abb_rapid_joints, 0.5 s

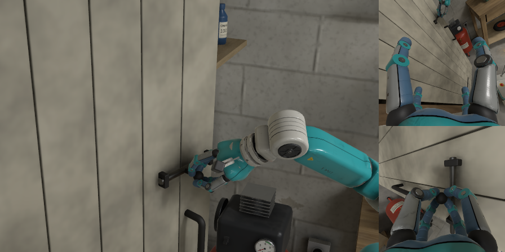R joints 2 74 25 132 -120 79 -85, 430 -464 1221, 80 -6 -60, 26 -86 43, 15, tips 0 -15 123, 14 0 122, 0 13 122, -14 0 122. L joints 49 34 3 122 -85 86 -88, 396 116 1324, 18 -91 -37, -96 -24 12, 126, tips 0 73 123, 73 0 123, 0 -73 123, -73 0 123. Torso joints 558. Camera 139 369 1703, 33 -86 -39, -93 -36 3
T_ROB_R: MoveAbsJ [1.6,73.9,25.1,131.7,-119.7,79.3,-84.8], vmax, fine, tool0;
T_ROB_R: g_MoveTo 14.8;
T_ROB_R: Set_thumb [0.0,-15.1,122.8];
T_ROB_R: Set_index [14.4,0.0,122.5];
T_ROB_R: Set_middle [0.0,13.1,122.3];
T_ROB_R: Set_ring [-13.7,0.0,122.5];
T_ROB_L: MoveAbsJ [49.4,34.1,2.5,121.7,-85.5,86.4,-87.5], vmax, fine, tool0;
T_ROB_L: g_MoveTo 126.1;
T_ROB_L: Set_thumb [0.0,72.7,123.1];
T_ROB_L: Set_index [72.8,0.0,123.1];
T_ROB_L: Set_middle [0.0,-72.8,123.1];
T_ROB_L: Set_ring [-72.8,0.0,123.1];
Set_torso [558.4];

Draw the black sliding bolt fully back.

T_ROB_R: MoveAbsJ [8.3,76.4,17.2,133.4,-121.2,79.7,-79.1], vmax, fine, tool0;
T_ROB_R: g_MoveTo 0.0;
T_ROB_R: Set_thumb [0.0,6.6,109.1];
T_ROB_R: Set_index [-14.3,0.0,102.2];
T_ROB_R: Set_middle [0.0,-13.7,102.9];
T_ROB_R: Set_ring [14.7,0.5,102.0];
T_ROB_L: MoveAbsJ [48.9,34.3,3.1,121.4,-84.9,86.5,-88.2], vmax, fine, tool0;
